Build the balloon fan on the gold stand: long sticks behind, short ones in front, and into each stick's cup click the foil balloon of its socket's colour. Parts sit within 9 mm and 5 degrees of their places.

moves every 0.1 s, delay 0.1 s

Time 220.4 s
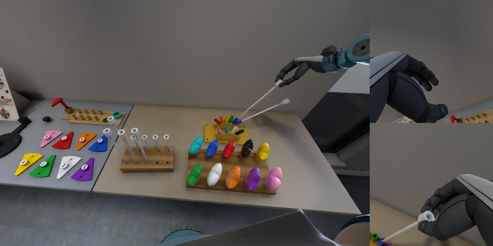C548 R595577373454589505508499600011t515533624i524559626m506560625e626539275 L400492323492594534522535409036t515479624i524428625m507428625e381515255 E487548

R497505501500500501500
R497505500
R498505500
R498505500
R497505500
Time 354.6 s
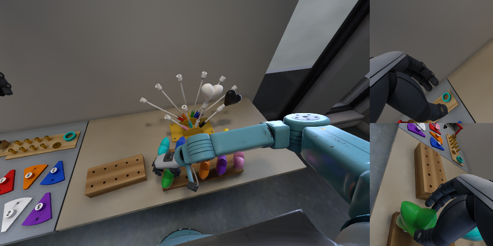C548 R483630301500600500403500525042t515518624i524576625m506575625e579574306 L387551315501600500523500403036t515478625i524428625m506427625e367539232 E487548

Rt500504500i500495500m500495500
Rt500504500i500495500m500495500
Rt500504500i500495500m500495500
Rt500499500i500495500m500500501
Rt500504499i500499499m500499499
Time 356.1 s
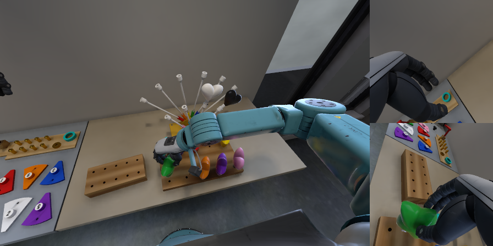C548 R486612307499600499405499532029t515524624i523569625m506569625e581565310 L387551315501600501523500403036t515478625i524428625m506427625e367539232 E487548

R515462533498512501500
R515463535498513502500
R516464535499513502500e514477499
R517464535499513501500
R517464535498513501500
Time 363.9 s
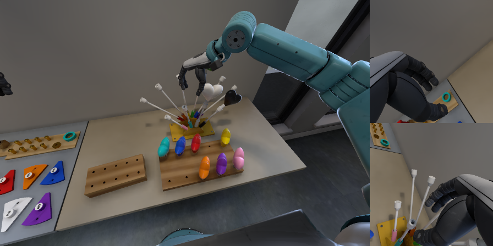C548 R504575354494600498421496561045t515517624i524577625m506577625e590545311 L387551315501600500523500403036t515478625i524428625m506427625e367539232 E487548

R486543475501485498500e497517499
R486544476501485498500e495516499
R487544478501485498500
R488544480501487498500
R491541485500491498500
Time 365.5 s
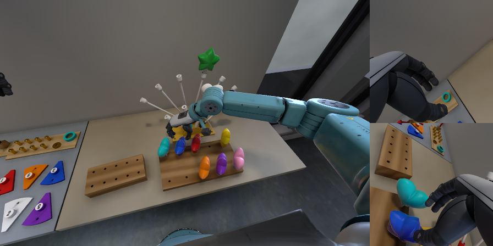C548 R494619336500600500403500526045t515517624i524577625m506577625e585564308 L387552315501600500523500403036t515478625i524428625m506427625e367539232 E487548

R500524499
R500522500
R500517500
R500509500
hold
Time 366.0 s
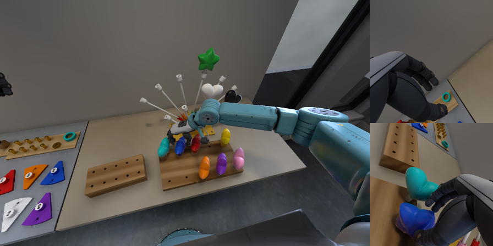C548 R494630336500600500403500526045t515517624i524577625m506577625e584570307 L387552315501600500523500403036t515478625i524428625m506427625e367539232 E487548

hold
Rt500503500i500498500m500497500
Rt500505500i500496500m500495500
Ri500496500
Rt500504500i500496500m500495500
Rt500504500i500496500m500495500
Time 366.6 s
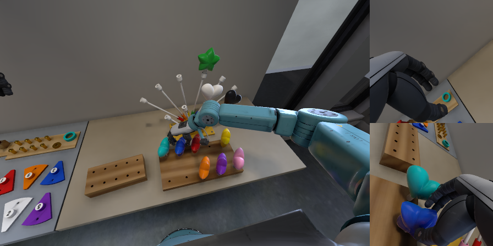C548 R494631336500600500403500526038t515521624i524574625m506573625e584570306 L387552315501600500523500403036t515478625i524428625m506427625e367539232 E487548

Rt500504500i500496500m500495500
Rt500499500i500496500m501500500
Ri500496500
Rt500505499i500499500m500497499
Rt501512497i499498499m500494498
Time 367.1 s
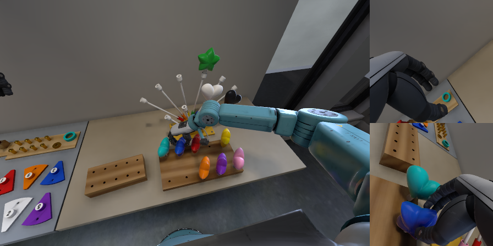C548 R494631336500600500403500526033t515521625i524569625m507570626e584570307 L387552315501600500523500403036t515478625i524428625m506427625e367539232 E487548

R500498500t501515497i499497499m499493498
R500490500t501512498m500494498e502492503
R500479501t500511498i500495499
R502467502500502501500
R506459504498504502500
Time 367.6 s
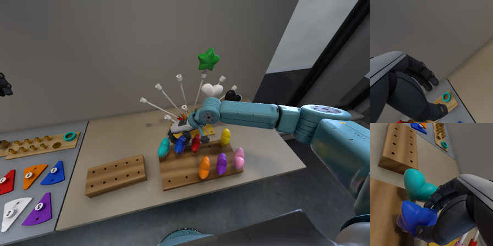C548 R494626336500600500403500526030t516524624i524569625m506569625e584567307 L387552315501600500523500403036t515478625i524428625m506427625e367539232 E487548

R513454509497507503500t500512498
R519453512496509504500i499495499m499493498
R527455513495511505500
R533459513495512505500t501513497
R538463514495513504500i499494499m500492498
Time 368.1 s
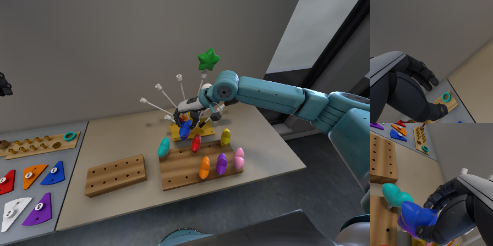C548 R502602341493600495408496539030t515524624i524569625m506569625e594558306 L387552315501600500523500403036t515478625i524428625m506427625e367539232 E487548

R540466514495513504500t501514496e528481485
R542467514495513503500i499493498m500492497
R542469514495513503500t501515496
R542470517495513503500m500491497
R542471520494513503500m500492497
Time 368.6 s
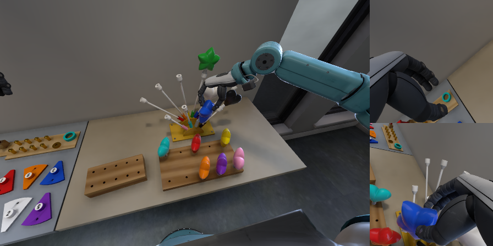C548 R523583348484598489421494561029t515524624i523569625m506569625e609548298 L387551315501600501523500403036t515478625i524428625m506427625e367539232 E487548

R541473524494513503500
R539474528495514503500
R537475531495514503500
R533476535495514503500
R529477539495514503500e488489512
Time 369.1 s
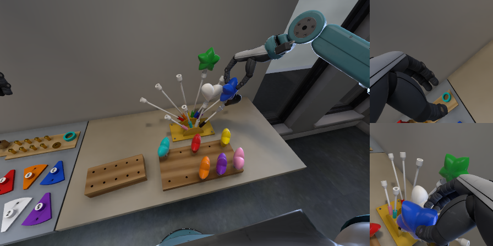C548 R545568361474595484439497579029t515524624i523569625m506569625e613543295 L387551315501600501523500403036t515478625i524428625m506427625e367539232 E487548

R525477542496515504500e484487515
R520479545497515505500
R515481546498515506500
R510486544498514505500
R506492538498513504500
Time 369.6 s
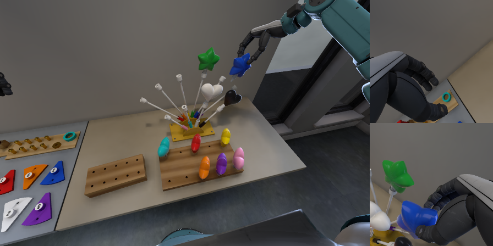C548 R557556384461591485462499593029t515524624i523569625m506569625e602537304 L387551315500600500523500403036t515478625i524428625m506427625e367539232 E487548

R500501527499510503500
R496508517500507502500
R494513508
R493514502
R495510500
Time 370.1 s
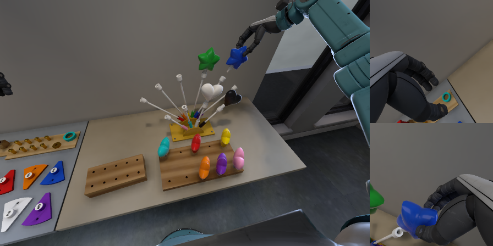C548 R556557397454588489477500597029t515524624i523569625m506569625e592535310 L387551315500600500523500403036t515478625i524428625m506427625e367539232 E487548

hold
hold
hold
R499501500501500500500
R499503499
R499505498501500501500
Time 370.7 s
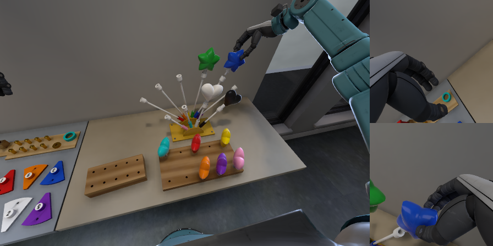C548 R555560397454588490477499597029t515524624i523569625m506569625e593537310 L387551315501600500523500403036t515478625i524428625m506427625e367539232 E487548

R499505499502500501500
R498505499
R497505499
R497505499
R497505499
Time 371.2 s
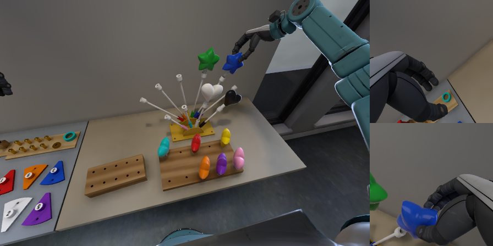C548 R554562396454588492477497597029t515524624i523569625m506569625e595540308 L387551315501600500523500403036t515478625i524428625m506427625e367539232 E487548

R498505499
R498505500t500515497
R497505500
R497505499
R497505499
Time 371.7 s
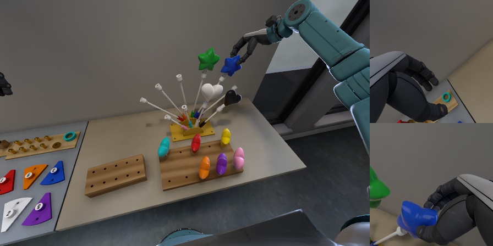C548 R552565396453588492477497597030t515524624i523569625m506569625e595541308 L387551315501600500523500403036t515478625i524428625m506427625e367539232 E487548

R497507499
R496508499
R496508500
hold
hold
